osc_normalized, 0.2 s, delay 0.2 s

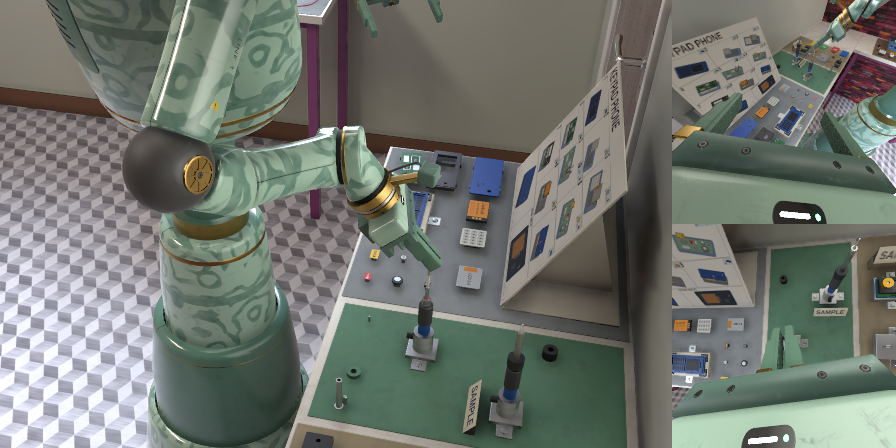R 209 -338 183, 53 -28 -80, -46 -89 0, 5. L 428 120 306, -14 -90 -41, -97 21 -13, 110. Base. Camera -324 -1105 952, 36 71 -61, 89 -45 0

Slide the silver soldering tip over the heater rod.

[0.000, 0.000, 0.000, 0.000, 0.000, 0.000, 1.00, 0.000, 0.000, 0.000, 0.000, 0.000, 0.000, -1.00, 0.000, 0.000, 0.000]
